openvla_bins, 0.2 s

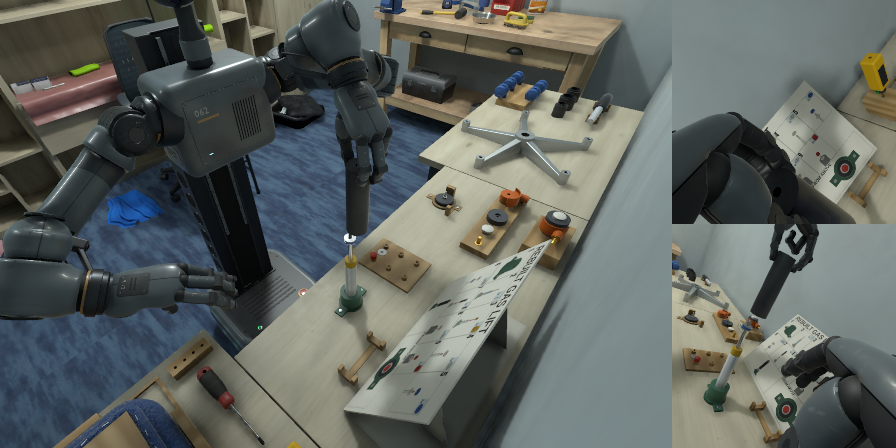R -230 123 587, 36 47 80, 91 -36 -20, 96, tips 17 -13 122, 29 106 123, 6 107 125, -18 107 121. L 37 -90 588, 3 72 69, -48 -60 64, 35, tips 17 -20 124, 26 -71 125, 6 -71 125, -14 -42 57. Base. Camera 1525, -4 -73 -69

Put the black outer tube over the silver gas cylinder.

128 128 128 128 128 128 255 128 128 128 128 128 128 128 128 128 128 128 128 128 128 128 128 128 128 53 128 128 128 128 128 128 128 128 128 128 128 128 128 128 128
